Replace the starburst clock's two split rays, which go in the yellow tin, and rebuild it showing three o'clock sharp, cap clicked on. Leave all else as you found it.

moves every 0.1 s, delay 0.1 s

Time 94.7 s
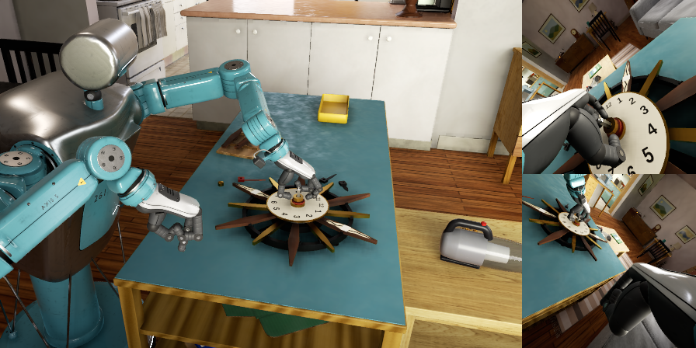C527 R465620415500600500598500522000t521544580i517548625m506543574e393600363 L527647500500600501401499511021t517478606i517428608m506456573e484586573

L501500500499548501500
L502500500499545500500
L502500499499543500500
L501500499500542500500
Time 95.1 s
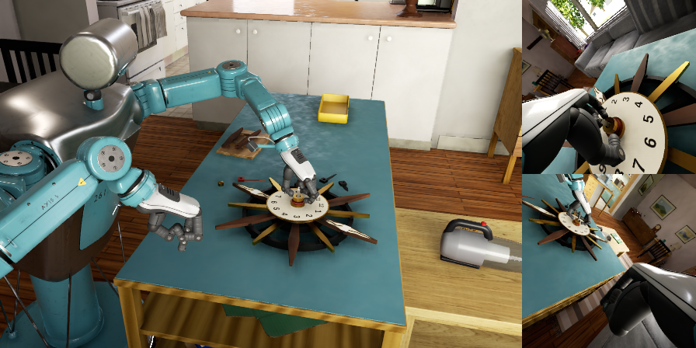C527 R465620415500600500598500522000t521544580i517548625m506543574e393600363 L527646500500600500432500574020t517478607i517428608m506456574e481591584

L501500498500544500500e507529486
L500500498500547500500e509539475
L499502499500545500500t501495500i501505500
L499501500500535500500
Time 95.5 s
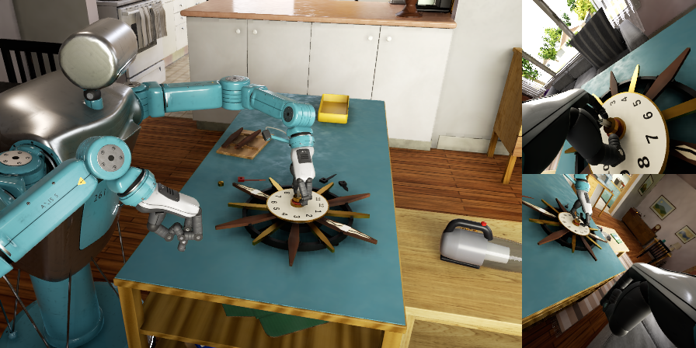C527 R465620415500600500598500522000t521544580i517548625m506543574e393600363 L528646499500600500489500599020t517478607i517428608m506456574e483602578

L500499499500524500500i501505500
L500500499500514500500i500505500
L500501500501507499500i500505500
L500500500t500499500i501505500
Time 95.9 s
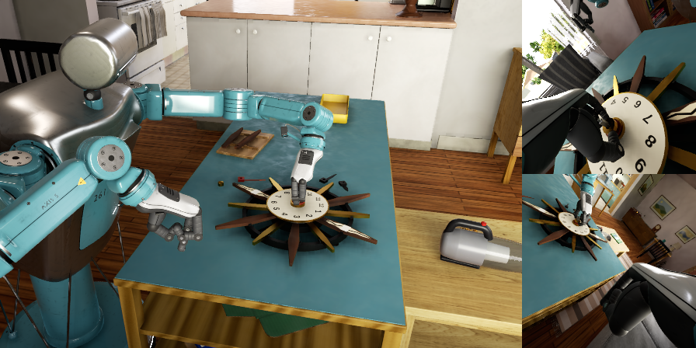C527 R465620415500600500598500522000t521544580i517548625m506543574e393600363 L527646499499600500528501596013t518473607i518434608m506456574e486605568

Lt499502499i500502499
Lt500499499i501503498m500500499
Lt500496498i501505497m500500497
L500500501500499500500
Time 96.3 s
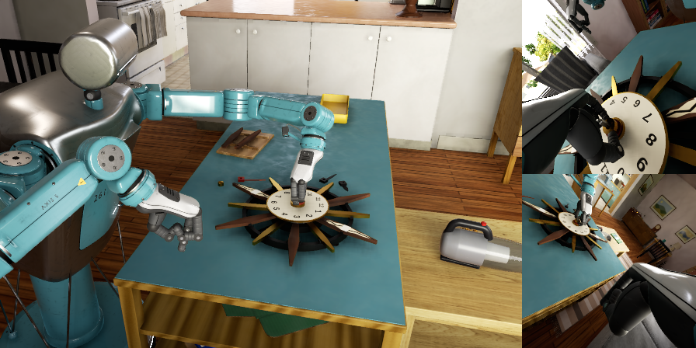C527 R465620415500600500598500522000t521544580i517548625m506543574e393600363 L527646499500600501530499595012t517473606i518436608m506456574e486605568

L500500501500492500500t500495498i501507497m500500497
L500500501500483500500m500500497
L501500502500470500500m500500497
L501500502500458500500m500500497
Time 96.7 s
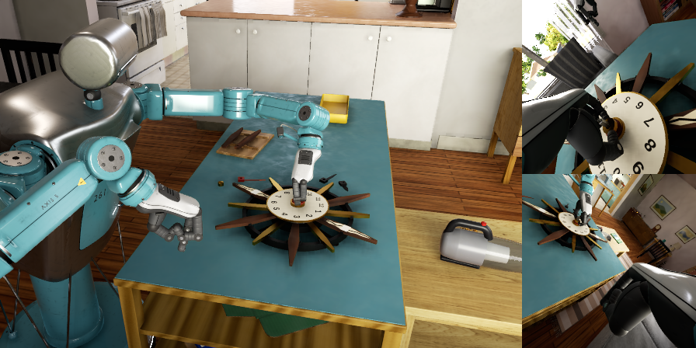C527 R465620415500600500598500522000t521544580i517548625m506543574e393600363 L527646499500600501513499599010t517471606i518436608m506456570e485605571

L500500502499453500500m500500497
L500500502499452499500
L500500502499453499500m500500497
L499500501499452500500
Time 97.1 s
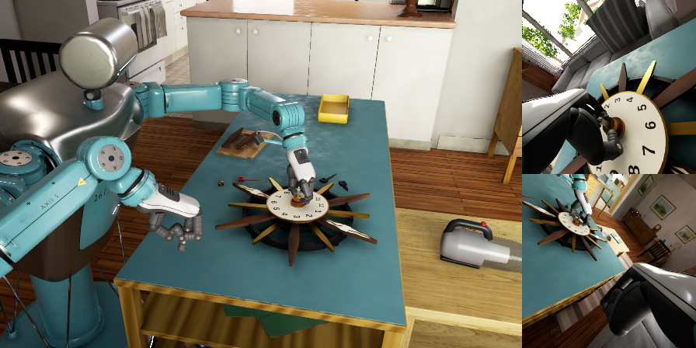C527 R465620415500600500598500522000t521544580i517548625m506543574e393600363 L527646500500600501448499586010t518471606i518436608m506456566e482602583

L499500501499451500500
L499500501500448500500m500499498
L500499501500444500500
L500499501500441499500
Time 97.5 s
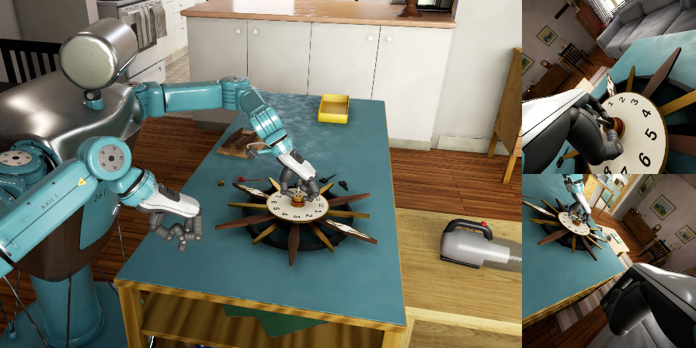C527 R465620415500600500598500522000t521544580i517548625m506543574e393600363 L527646500499600501404499529010t518471606i518436608m506456564e483600580

L500499501500440499500e510498451
L499500500500440499500e507493447
L499500500500440499500e502480445
L499500500500448500500t500498499i500504499e498474451
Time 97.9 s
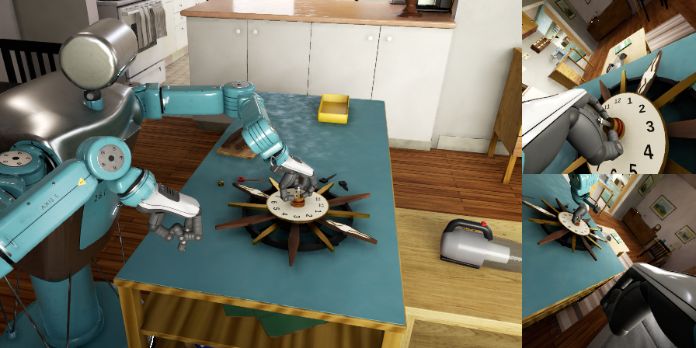C527 R465620415500600500598500522000t521544580i517548625m506543574e393600363 L526646500499600500416499446010t517471606i518436608m506455563e487599560

L500499501501462500500t501500500i500500501e496478464
L500499501500476500500t500501500i500499500e496485478
L500500501500487500500t500502500i500498500
L500500501500499500500t500502499i500497499
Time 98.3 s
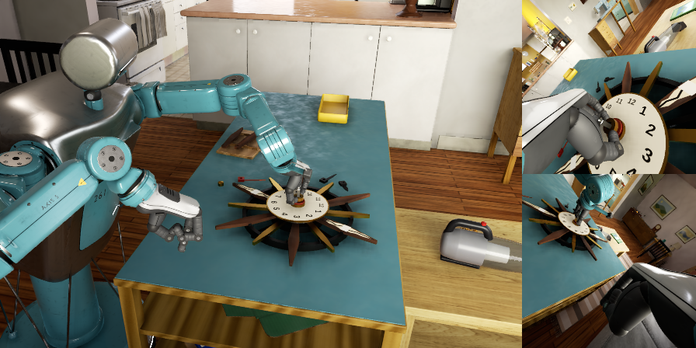C527 R465620415500600500598500522000t521544580i517548625m506543574e393600363 L526646500500600500452500412012t518473607i518435609m506455563e485590544

L501501501500511500500t500503500e501495509
L502500501499526500500t499506499i499494499m500501504
L501500500499544501500t498506500m500502507
L501501500500556501500m500502508
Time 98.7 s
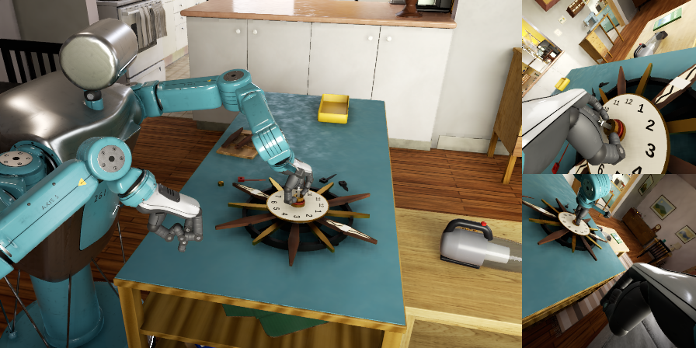C527 R465620415500600500598500522000t521544580i517548625m506543574e393600363 L527646500500600500432500427019t517477606i517431608m506456565e485588548

L501500500500559500500t499500500m500500506
L501500500499559500500t500498500m500499504e493500553
L501500499499560501500m500499503
L501500499500557501500
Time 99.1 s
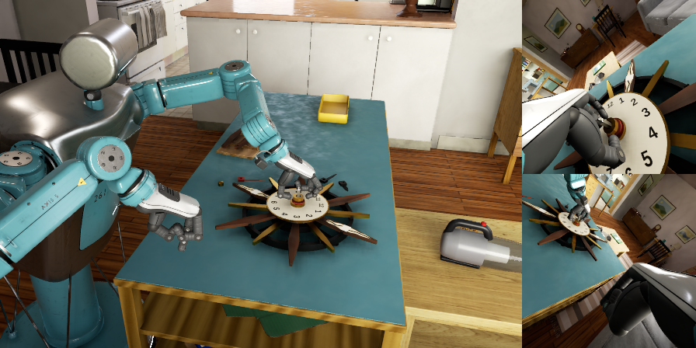C527 R465620415500600500598500522000t521544580i517548625m506543574e393600363 L527646500500600500400500504021t516479606i517428607m506457573e485587569

L501500499499551500500e491507531
L501500499499547500500
L501500499499545501500
L502500499500543501500
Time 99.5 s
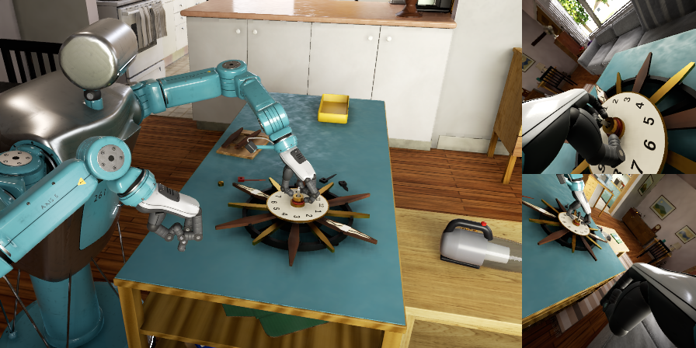C527 R465620415500600500598500522000t521544580i517548625m506543574e393600363 L527646500500600501429499571021t516478606i517428607m506456574e481590583

L502499499500543500500
L500499498500546500500e507532485
L500500498499549500500i500501500e509536473
L499502499499543500500t501496500i501505500
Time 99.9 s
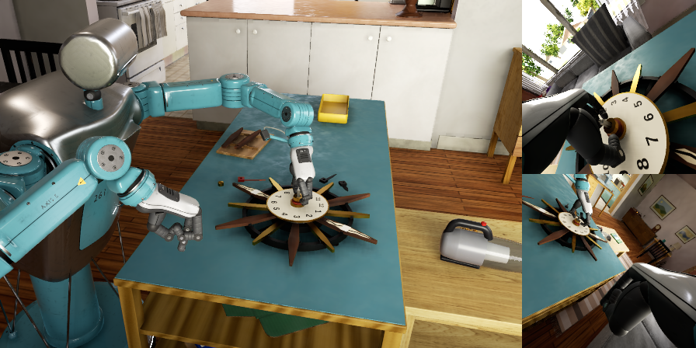C527 R465620415500600500598500522000t521544580i517548625m506543574e393600363 L528646499500600501486499599021t516478606i517428607m506456574e483598580

L499500499500532500500
L499500500501520500500t501496500i501505500
L500501500500511500500i500505500
L501500500500505499500t500498500i500505500
